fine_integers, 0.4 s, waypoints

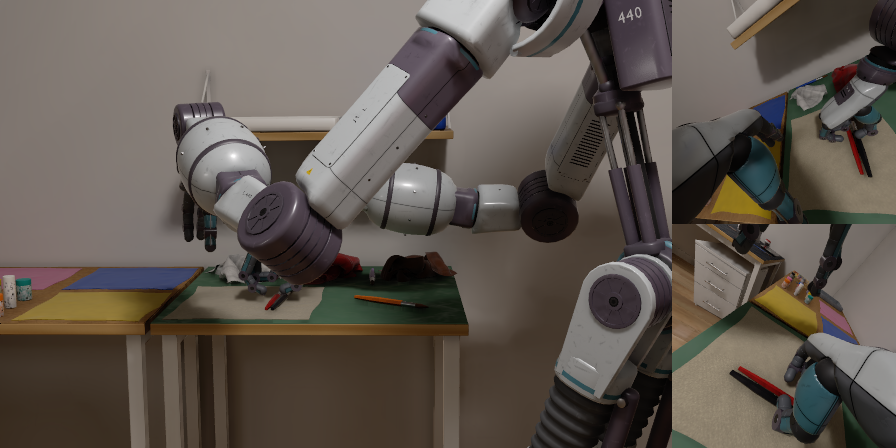R 687 84 776, 0 0 -100, 80 61 0, 12, tips 24 35 133, 26 81 136, 8 54 92. L 706 245 913, 1 0 -100, -89 46 -1, 119, tips 21 13 152, 30 -130 154, 6 -130 154. Base. Camera -784 1398 1202, 69 -71 -14, -72 -70 -1
68708,8369,77605,13916,28112,-24,1209,2399,3504,13348,2607,8100,13560,849,5406,9206,70637,24529,91268,-16267,26802,-91,11900,2136,1350,15194,2995,-12959,15360,581,-13010,15448,0,0,0

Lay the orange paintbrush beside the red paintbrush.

68709,8370,79008,13916,28112,-23,1186,2409,3491,13388,2609,8106,13555,850,5388,9267,70638,24530,91269,-16267,26802,-91,11900,2134,1350,15194,2996,-12959,15360,582,-13010,15448,5,-23,2
